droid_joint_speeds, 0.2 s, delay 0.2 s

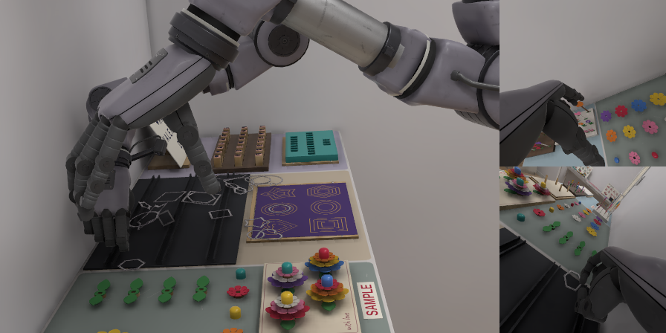R joints 9 5 69 43 -73 -87, 421 -212 22, 0 0 -100, 25 97 0, 0, tips 15 35 108, 22 56 109, 5 43 74, -11 40 65, -27 38 59. L joints -10 4 132 3 -85 3, 394 281 283, 0 0 -100, -100 0 0, 96, tips 15 12 123, 26 -105 124, 5 -106 125, -16 -106 122, -40 -102 103. Torso joints 742. Base. Camera 429 930 500, -19 -94 -30, -97 22 -7

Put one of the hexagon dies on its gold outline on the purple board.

[-0.02, -0.01, -0.02, -0.01, 0.03, -0.02, 1.00, 0.000, 0.000, 0.000, 0.000, 0.000, 0.000, 0.000, 0.000, 0.000, 0.000, 0.000, 0.000, 0.000, 0.000, 0.000, 0.00, 0.00, 0.00, 0.00, 0.00, 0.00, 0.00, 0.000, 0.000, 0.000, 0.000, 0.000, 0.000, 0.000, 0.000, 0.000, 0.000, 0.000, 0.000, 0.000, 0.000, 0.000, 0.000, 0.000, 0.000, 0.00]
